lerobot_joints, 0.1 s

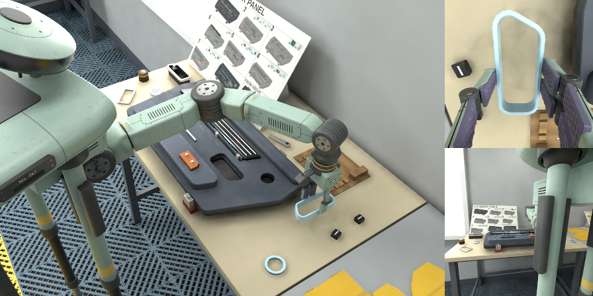R joints 18 98 86 71 84 96 111, 587 -502 890, 1 0 -100, 37 93 0, 53. Torso joints 618. Base. Camera -243 -817 1903, 57 45 -69, 62 -79 0
{"j1.pos": 18.3, "j2.pos": 98.4, "j3.pos": 86.0, "j4.pos": 71.5, "j5.pos": 83.6, "j6.pos": 96.5, "j7.pos": 111.2, "grip.pos": 44, "t1.pos": 618.3, "forward.pos": 0.0, "left.pos": 0.0, "turn_left.pos": 0.0}

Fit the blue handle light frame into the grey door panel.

{"j1.pos": 14.0, "j2.pos": 101.9, "j3.pos": 83.2, "j4.pos": 76.1, "j5.pos": 80.0, "j6.pos": 99.6, "j7.pos": 100.6, "grip.pos": 36, "t1.pos": 618.3, "forward.pos": 0.1, "left.pos": -0.1, "turn_left.pos": 0.0}
